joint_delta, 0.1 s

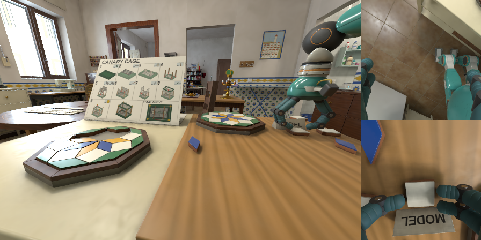R joints 93 112 -83 111 101 -68 -38, 412 -475 24, 1 1 -100, 53 85 1, 39, tips 0 -28 129, 12 27 130, -12 28 130. L joints 147 119 -78 130 -53 113 -40, 289 357 268, 0 0 -100, 0 -100 0, 126, tips 0 75 145, 12 -74 147, -12 -74 147. Torso joints 365. Base. Head -19 16. Camera 181 -30 154, 91 -31 -27, -32 -95 0

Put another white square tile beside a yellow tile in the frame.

R494496497500495510501500t500500500i500501500m500500500 B500500500 E501500
